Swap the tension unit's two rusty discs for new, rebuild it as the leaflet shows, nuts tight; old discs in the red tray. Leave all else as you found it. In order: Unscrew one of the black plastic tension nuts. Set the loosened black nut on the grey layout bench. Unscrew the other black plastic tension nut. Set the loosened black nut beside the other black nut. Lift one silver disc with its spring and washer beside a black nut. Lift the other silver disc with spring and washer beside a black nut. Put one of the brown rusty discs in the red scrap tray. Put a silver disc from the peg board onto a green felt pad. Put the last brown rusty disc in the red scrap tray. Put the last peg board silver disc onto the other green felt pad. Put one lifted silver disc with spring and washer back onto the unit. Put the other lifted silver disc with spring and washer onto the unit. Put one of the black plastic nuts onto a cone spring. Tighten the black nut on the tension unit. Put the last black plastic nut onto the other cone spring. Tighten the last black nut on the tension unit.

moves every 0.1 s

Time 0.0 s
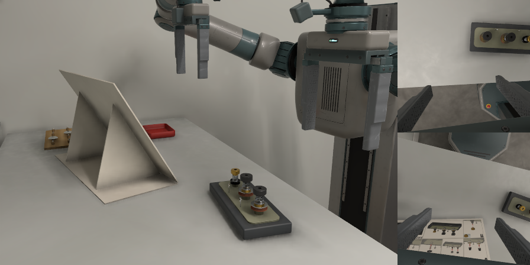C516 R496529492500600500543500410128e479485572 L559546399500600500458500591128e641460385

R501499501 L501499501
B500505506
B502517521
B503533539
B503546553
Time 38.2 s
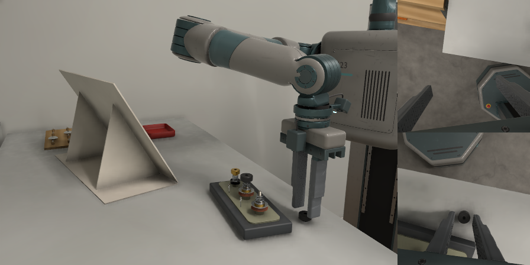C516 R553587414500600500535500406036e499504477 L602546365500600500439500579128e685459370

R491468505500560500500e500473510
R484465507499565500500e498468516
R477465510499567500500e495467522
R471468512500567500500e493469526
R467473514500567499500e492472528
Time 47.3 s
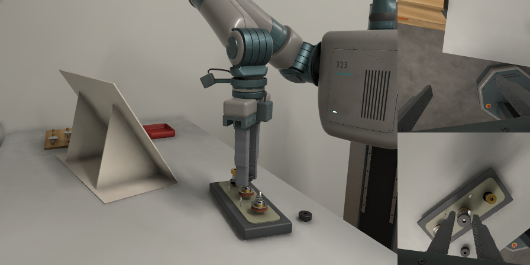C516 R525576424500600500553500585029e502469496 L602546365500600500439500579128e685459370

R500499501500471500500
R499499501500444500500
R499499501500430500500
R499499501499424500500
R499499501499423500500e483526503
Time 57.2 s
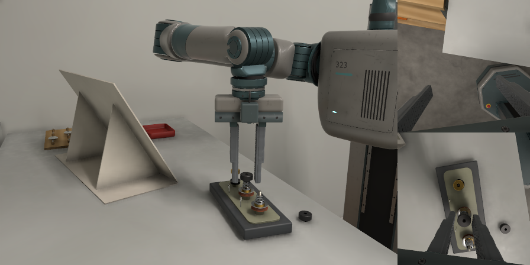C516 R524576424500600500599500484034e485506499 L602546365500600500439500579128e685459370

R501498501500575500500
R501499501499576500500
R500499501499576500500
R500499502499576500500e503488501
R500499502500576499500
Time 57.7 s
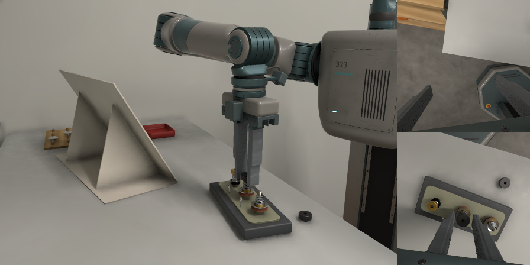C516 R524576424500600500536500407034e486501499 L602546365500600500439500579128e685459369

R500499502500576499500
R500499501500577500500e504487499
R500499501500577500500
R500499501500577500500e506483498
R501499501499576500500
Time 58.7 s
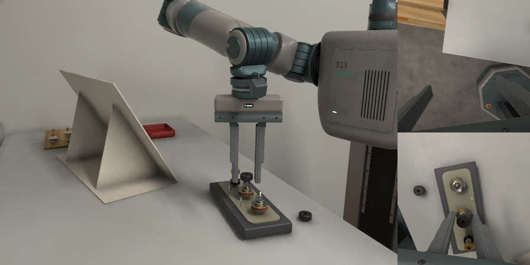C516 R524576424500600500402500518034e490488499 L602546365500600500439500579128e685460370

R501498502500577500500
R500499502500577500500
R500499502500577500500e512478497
R500499501500576500500
R500499501500576500500
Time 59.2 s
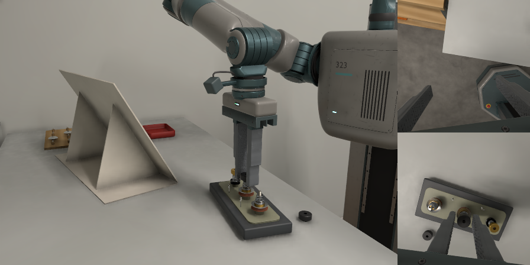C516 R525576424500600500468500595034e495480499 L602546365500600500439500579128e685459370

R500499501500576500500
R499499501500574501500
R500499501500555500500
R500498501500530500466
R500498502500491500500
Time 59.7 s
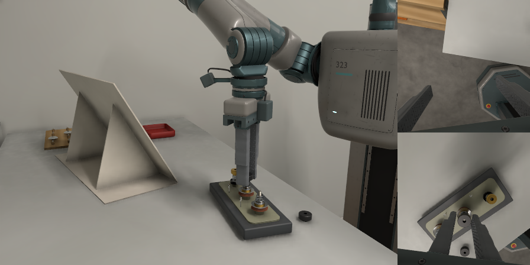C516 R525576424500600500553500585025e500472497 L602546365500600500439500579128e685459370

R499499501499459500500
R499499501499437500500e486520503
R499499501499427500500
R499499501499424500500
R500499500499423500500
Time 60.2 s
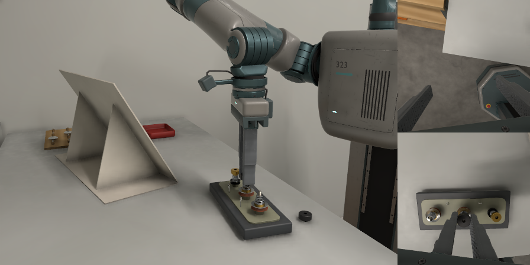C516 R525576424500600500481500598025e495478498 L602546365500600500439500579128e685459370

R500499500499423500500
R500499500499423500500
R500499500499423500500e490521501
R500499500500423500500
R500499500500423500500
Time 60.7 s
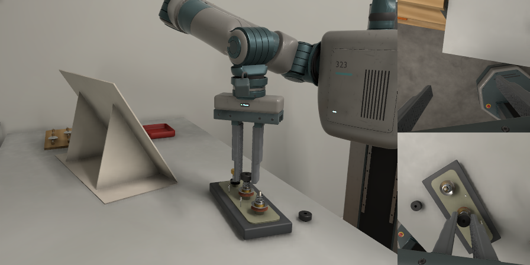C516 R525576424500600500405500531025e491487499 L602546365500600500439500579128e685459369

R500499500500424500500
R500499500500424500500
R500498500500423500500e494518500
R500499500500423500500
R500499500500423499500
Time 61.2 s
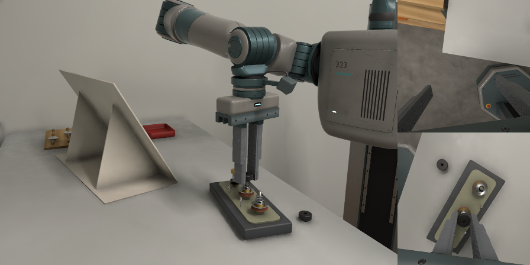C516 R524576424499600500426500433025e488494500 L602546365500600500439500579128e685459369

R500499500500423499500e496515499
R500499500500423500500
R500498500500423500500
R500498500500423500500
R500498500500423500500
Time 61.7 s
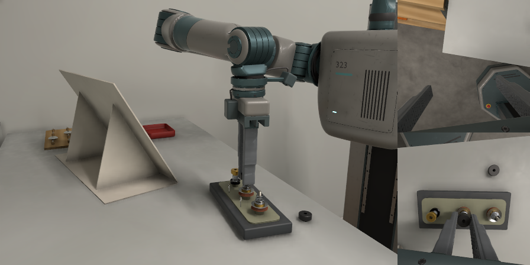C516 R524576424500600500523500403025e486500500 L602546365500600500439500579128e685460370

R500499500500423500500e498512498
R500499500500423500500
R500498501500423500500
R500498501500423500500
R500498501500426501500
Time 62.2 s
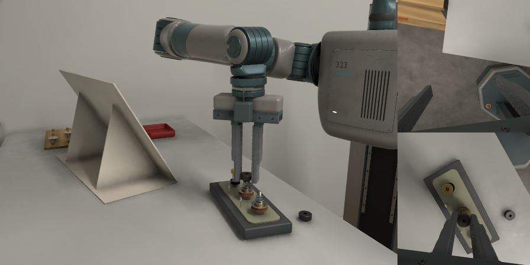C516 R525576424500600500596499473025e485505500 L602546365500600500439500579128e685460370

R500498501500445501500
R500498501500468501500
hold
hold
hold
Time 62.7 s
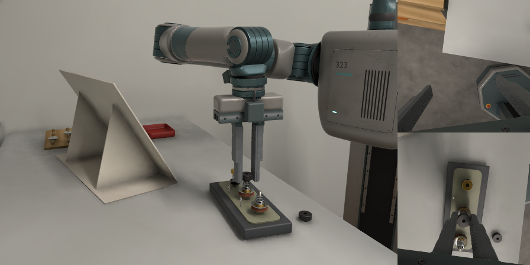C516 R525576424500600500598500521025e485508499 L602546365500600500439500579128e685459370

hold
R500499501500524501514e502494498
R500499501500547501509
R500499501500567500500
R500499501500574500500e502490500
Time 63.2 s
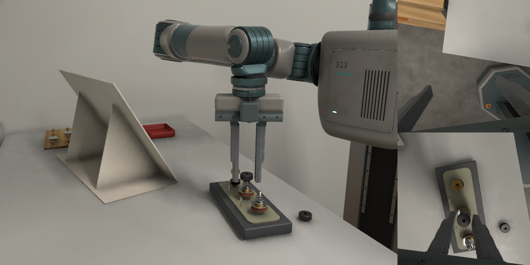C516 R525576424500600500598500483034e485506499 L602546365500600500439500579128e685459370

R500499501500576500500
R500499501500576500500
R501499502500576500500e503487500
R500499502499576500500
R500499502499576500500
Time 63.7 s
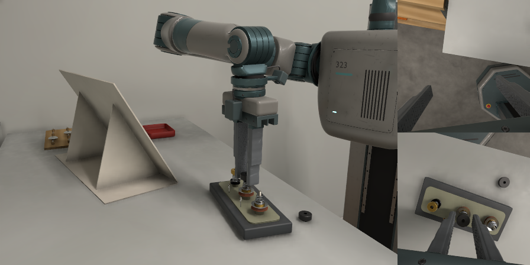C516 R525576424500600500534500406034e486501499 L602546365500600500439500579128e685459370

R500499501499576500500e504487499
R500499501500577500500
R500499501500577500500
R500499501500577500500e505485500
R500499501499576500500
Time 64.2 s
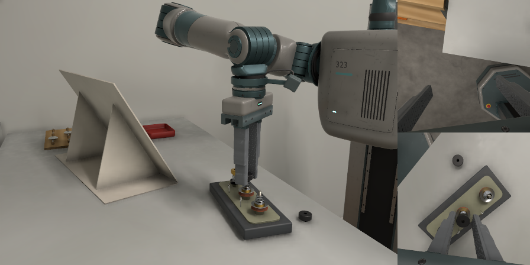C516 R524576424500600500434500425034e488495499 L602546365500600500439500579128e685459370

R500499502499576500500
R501499501499576500500e506483499
R501499502500576500500
R501499501500576500500
R500499501500576500500
